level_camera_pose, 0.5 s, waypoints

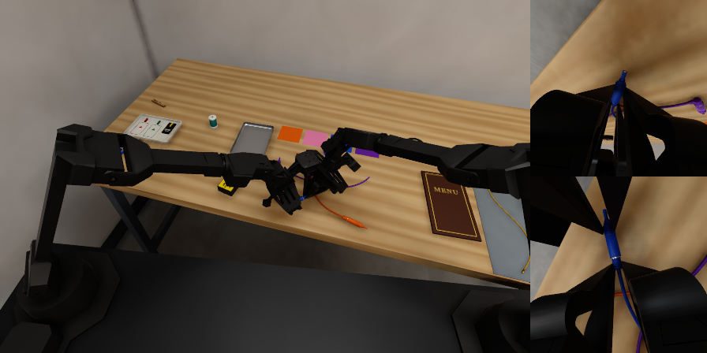R 122 655 510, -38 91 -19, -44 0 90, 9. L 75 647 486, 40 89 23, -41 -6 91, 11. Camera 1504, 0 75 66, 100 0 0
R530664378462591481456500590009 L519662372540589523459494591011

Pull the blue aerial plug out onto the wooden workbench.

R540664383462591482457500590000 L519661371540589523459494591001
